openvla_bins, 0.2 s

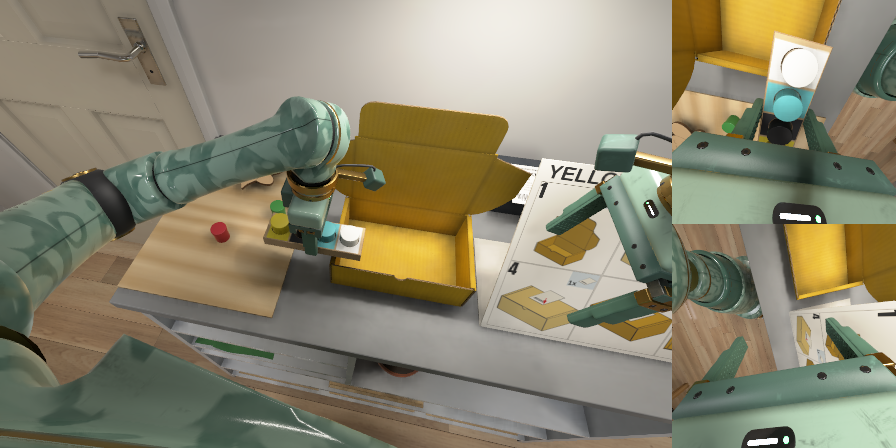R 271 50 365, -25 53 81, 19 -80 57, 110. L -34 15 543, -2 58 81, -20 79 -57, 55. Base. Head 20 54. Camera 567, 0 -58 -81

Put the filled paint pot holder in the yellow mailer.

128 128 128 128 128 128 255 166 125 131 128 128 128 103 128 128 128 128 128
